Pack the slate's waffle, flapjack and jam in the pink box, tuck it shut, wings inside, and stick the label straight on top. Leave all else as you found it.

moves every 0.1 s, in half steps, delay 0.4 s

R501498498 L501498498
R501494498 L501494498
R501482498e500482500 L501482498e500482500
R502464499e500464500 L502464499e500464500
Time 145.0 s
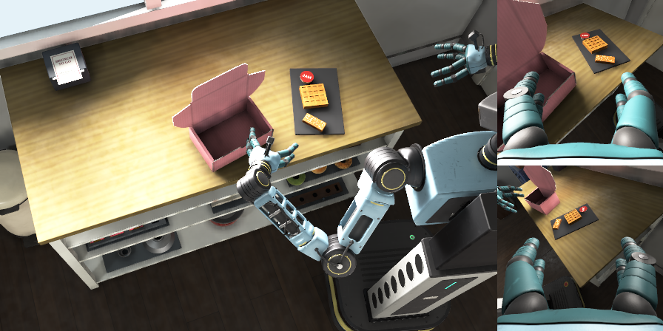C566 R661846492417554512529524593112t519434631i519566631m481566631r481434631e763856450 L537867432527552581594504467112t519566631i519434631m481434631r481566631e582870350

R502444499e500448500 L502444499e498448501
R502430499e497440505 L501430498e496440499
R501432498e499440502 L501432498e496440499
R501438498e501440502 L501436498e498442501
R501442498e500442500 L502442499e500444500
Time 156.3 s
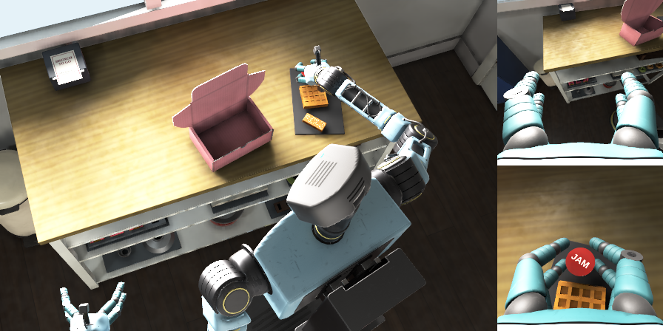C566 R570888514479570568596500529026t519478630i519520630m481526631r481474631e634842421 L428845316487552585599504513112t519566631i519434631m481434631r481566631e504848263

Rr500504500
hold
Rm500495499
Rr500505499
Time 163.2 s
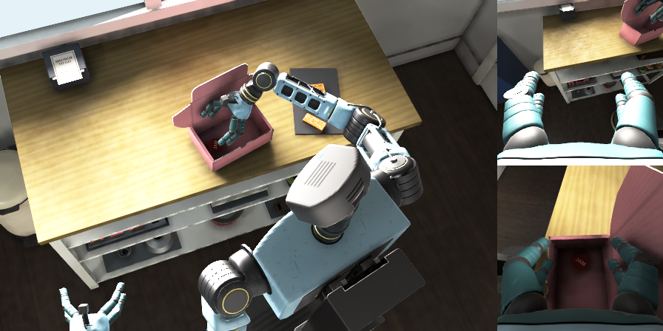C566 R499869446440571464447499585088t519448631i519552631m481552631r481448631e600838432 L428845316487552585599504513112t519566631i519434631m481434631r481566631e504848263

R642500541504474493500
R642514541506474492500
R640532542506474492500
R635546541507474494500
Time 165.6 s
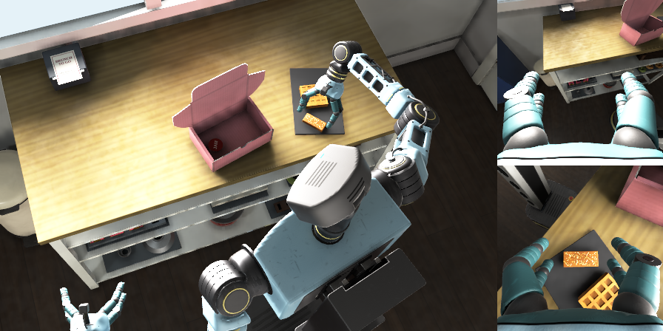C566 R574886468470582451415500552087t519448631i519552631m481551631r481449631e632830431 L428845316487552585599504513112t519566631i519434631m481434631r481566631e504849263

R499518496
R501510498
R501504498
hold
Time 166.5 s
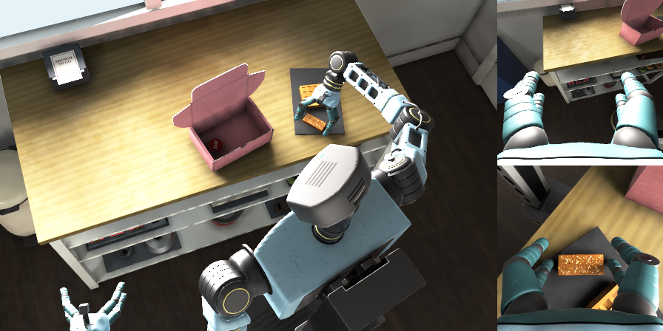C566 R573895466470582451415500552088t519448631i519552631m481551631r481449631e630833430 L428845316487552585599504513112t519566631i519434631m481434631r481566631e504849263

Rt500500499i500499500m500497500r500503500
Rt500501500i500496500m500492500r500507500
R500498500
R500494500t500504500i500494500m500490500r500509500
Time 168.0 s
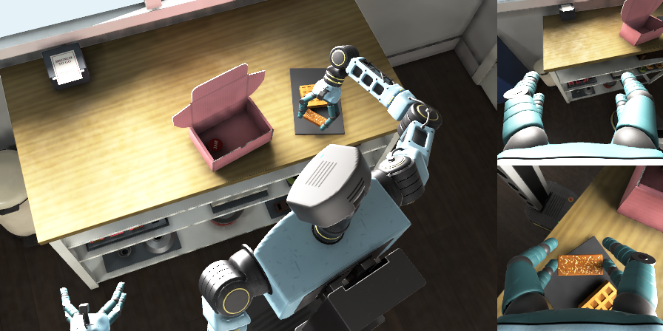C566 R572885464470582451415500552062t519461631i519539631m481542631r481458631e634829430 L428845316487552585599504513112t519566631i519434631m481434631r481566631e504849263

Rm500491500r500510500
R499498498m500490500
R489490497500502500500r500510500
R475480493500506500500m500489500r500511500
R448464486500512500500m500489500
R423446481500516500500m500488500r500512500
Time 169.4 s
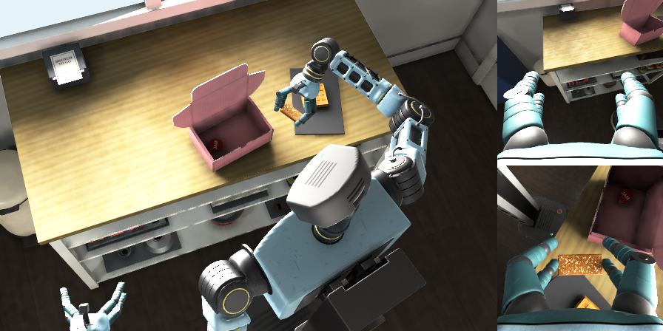C566 R549868459463582456423500564062t519461631i519539631m481541631r481459631e628829433 L428845316487552585599504513112t519566631i519434631m481434631r481566631e504849263

R365526467501526502500m500485498r500515498
R370540470501526502500
R392556474501522502500m500484498
R417572481501516502500r500515498
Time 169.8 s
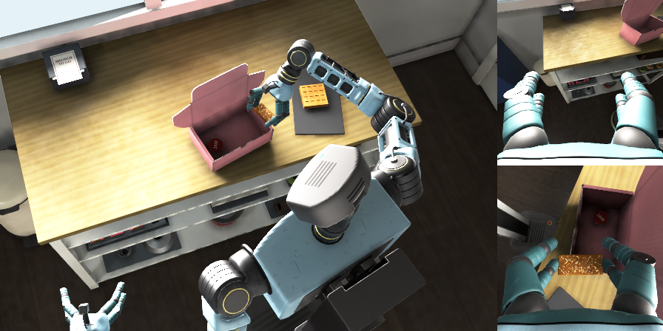C566 R528864455458582462433500575062t519461631i519539631m481541631r481459631e617831435 L428845316487552585599504513112t519566631i519434631m481434631r481566631e504849263

R451586490r500516498
R476592497m500484498
R494594500
R502592501m500483498r500517498
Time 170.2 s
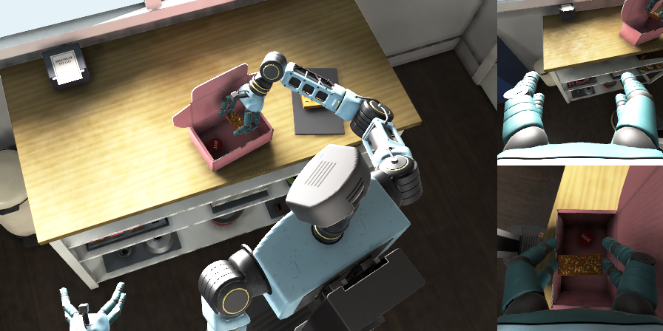C566 R508870450453582467443501582062t519461631i519539631m481541631r481459631e603834435 L428845316487552585599504513112t519566631i519434631m481434631r481566631e504849263

R504578501
R502560501
R502540501m500482498
R502526499r500518498
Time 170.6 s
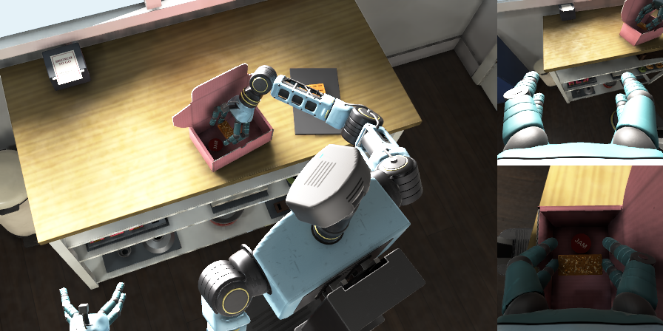C566 R503884450452582468446500584062t519461631i519539631m481541631r481459631e597838432 L428845316487552585599504513112t519566631i519434631m481434631r481566631e504849263

R504514499
hold
Rm500481498r500519498
hold
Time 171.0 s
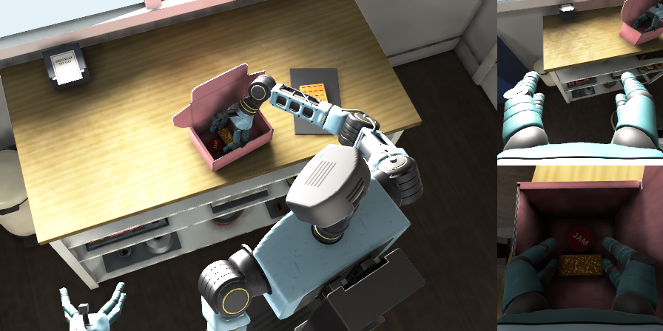C566 R503894450452582469446500584062t519461631i519539631m481541631r481459631e595841429 L428845316487552585599504513112t519566631i519434631m481434631r481566631e504849263

hold
hold
Rm500480498r500520498
R502498501
hold
hold
Rm500479498r500521498
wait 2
Rt500488500i500512500m500491501r500509501
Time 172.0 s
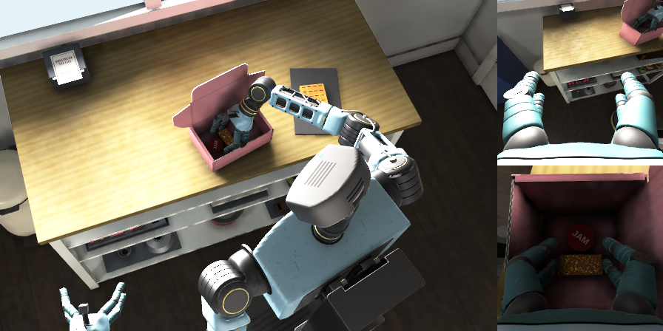C566 R503895450452582469446500584062t519461631i519539631m481541631r481459631e595842429 L428845316487552585599504513112t519566631i519434631m481434631r481566631e504849263

Rt500485500i500515500m500497502r500503502
Rm500499502r500501503
Rm500501502r500499502
Rm500503501r500497501
Rm500505500r500495500
R502494499m500507499r500493499
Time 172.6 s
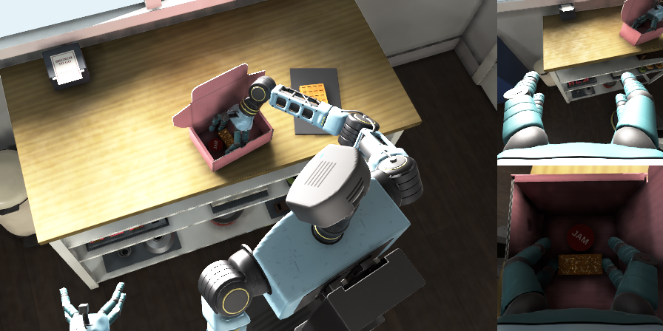C566 R503895450452582469446500584084t519449631i519550631m481542632r481458632e595842429 L428845316487552585599504513112t519566631i519434631m481434631r481566631e504849263

R504484499m500508498r500492498
R504462499m500507498r500493498
R504438499r500495498
R502416499m500503499
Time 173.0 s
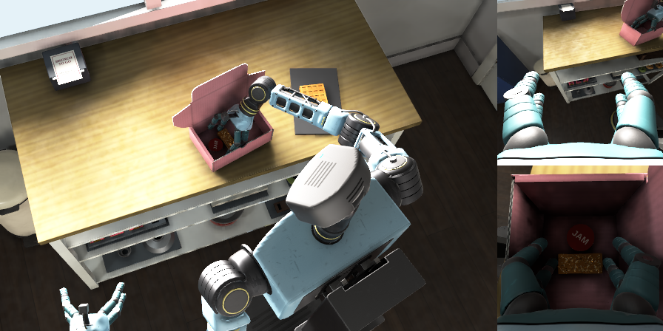C566 R503895450452582469446500584091t519446631i519554631m481546633r481454634e595842429 L428845316487552585599504513112t519566631i519434631m481434631r481566631e504849263

R502402499500500500500e511468524
R509396502499502498500
R521396508501502496500
R548416521503506491500
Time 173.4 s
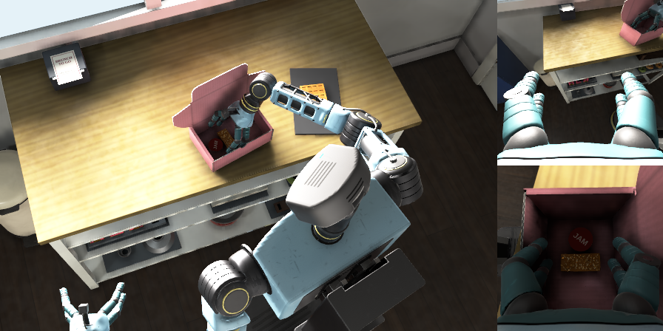C566 R503889450452582469446500584091t519446631i519554631m481553632r481447632e596841430 L428845316487552585599504513112t519566631i519434631m481434631r481566631e504849263

R580446539506510484500
R608474555508516479500
R625492563509518474500
R632500565508518472500
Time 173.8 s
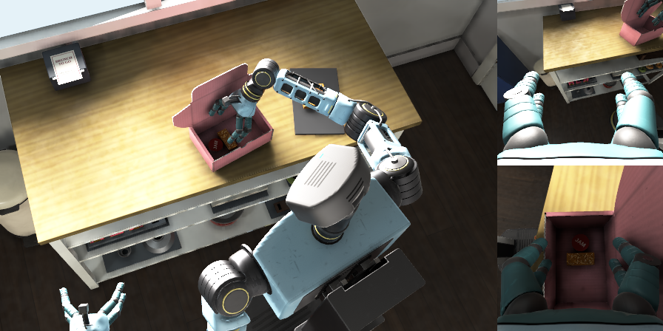C566 R504873451452583470447500585091t519446631i519554631m481554631r481446631e599836434 L428845316487552585599504513112t519566631i519434631m481434631r481566631e504849263

R633502567510518472500
R633502567510518472500
R633502567510518472500
R631508569510520470500e558468499
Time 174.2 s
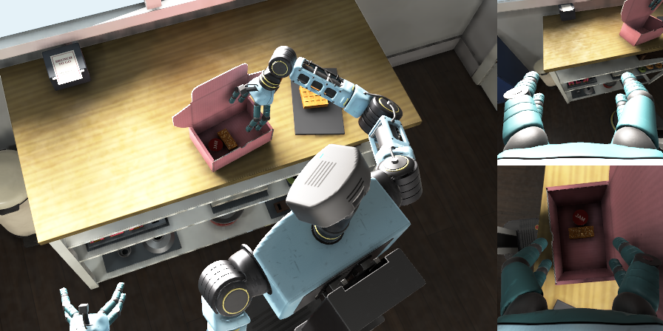C566 R521869459460589478454502589091t519446631i519554631m481554631r481446631e608832436 L428845316487552585599504513112t519566631i519434631m481434631r481566631e504849263

R630516572510520470500e550470500
R625526575512520469500
R617536578512520471500
R609548578512520471500
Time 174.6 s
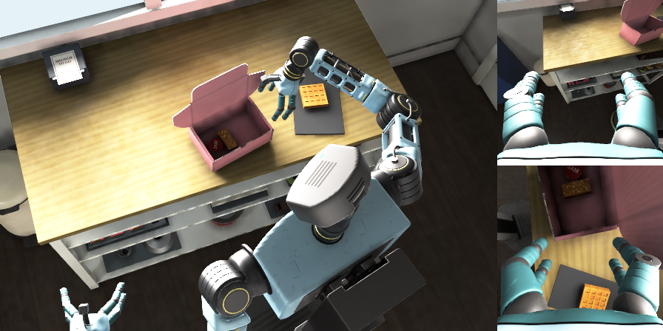C566 R542869470471595486464503593091t519446631i519554631m481554631r481446631e620828436 L428845316487552585599504513112t519566631i519434631m481434631r481566631e504849263

R598558577510518472500
R583558569510516476500
R562548553507512481500
R539532534507508488500
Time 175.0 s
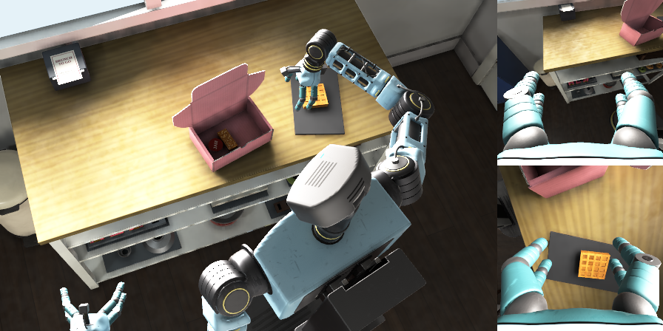C566 R561873482486599494475502597091t519446631i519554631m481554631r481446631e627824436 L428845316487552585599504513112t519566631i519434631m481434631r481566631e504849263

R520516517504504493500
R508506506
hold
hold
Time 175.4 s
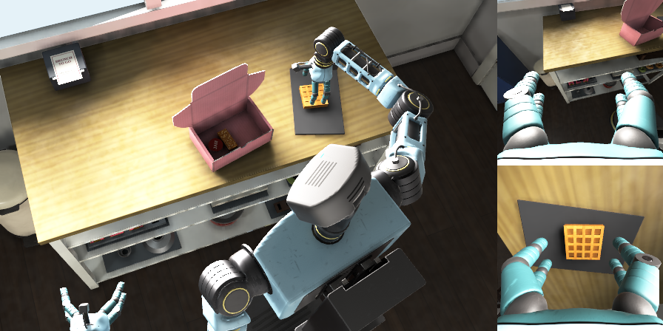C566 R574882493497600499483501599091t519446631i519554631m481554631r481446631e626824436 L428845316487552585599504513112t519566631i519434631m481434631r481566631e504849263

hold
hold
hold
R499500498
hold
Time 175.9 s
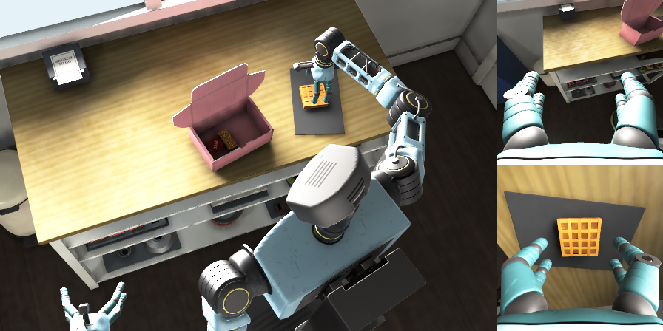C566 R576883494500600500484500599091t519446631i519554631m481554631r481446631e626824436 L428845316487552585599504513112t519566631i519434631m481434631r481566631e504849263

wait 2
R501506498
R501514498
R501530498
R499544498
R499552498
R499552498
R501546498
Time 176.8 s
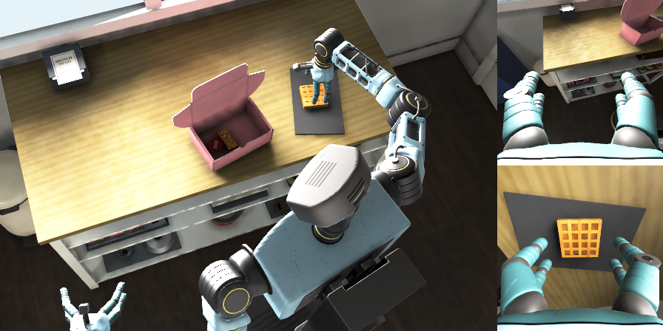C566 R576884494500600500484500599091t519446631i519554631m481554631r481446631e625825436 L428845316487552585599504513112t519566631i519434631m481434631r481566631e504849263

R501538498
R501526498
R502518499
hold
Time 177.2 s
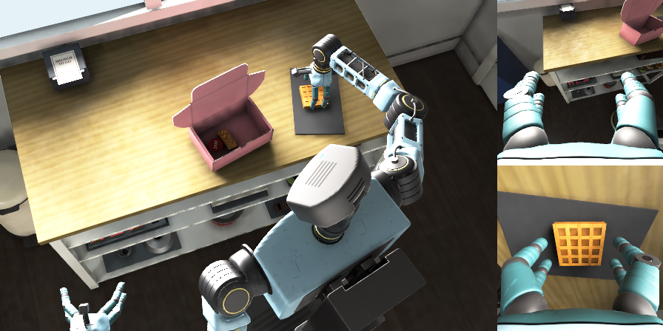C566 R575892494500600500484500599091t519446631i519554631m481554631r481446631e624827436 L428845316487552585599504513112t519566631i519434631m481434631r481566631e504849263

hold
hold
hold
Rt500509501i500494501m500494501r500506501
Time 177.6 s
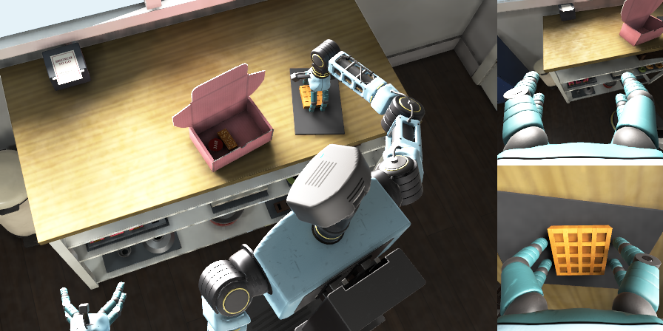C566 R575897494500600500484500599091t519446631i519554631m481554631r481446631e622829435 L428845316487552585599504513112t519566631i519434631m481434631r481566631e504849263

hold
Rt500508500m500494501
Rt500507499i500496500m500494500r500504500
Rt500506499m500494501
Rt500502500i500497500r500503500
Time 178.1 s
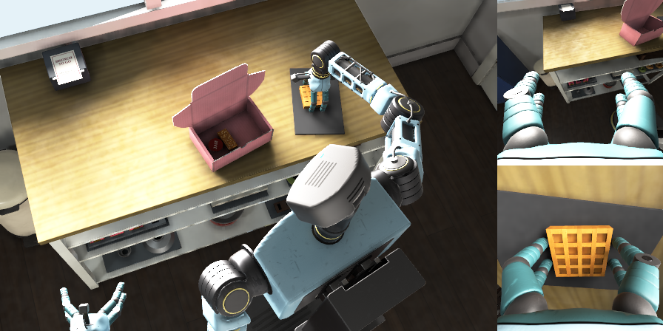C566 R575898494500600500484500599086t519450631i519552631m481553631r481448631e622829435 L428845316487552585599504513112t519566631i519434631m481434631r481566631e504849263

Rt500499501i500497500m500497501r500502500
Rt500498500i500497500m500496500r500502500
hold
Ri500497500
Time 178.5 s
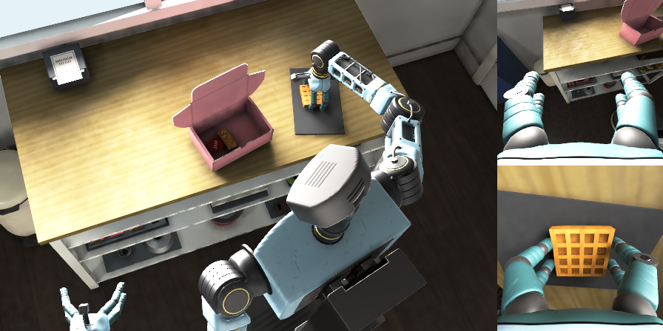C566 R575898494500600500484500599074t519458631i519548632m481549632r481452632e622829435 L428845316487552585599504513112t519566631i519434631m481434631r481566631e504849263

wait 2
R501496498m500498501
R501490498
R499476496m500497501r500502500
R498460494m500497500
R495446489
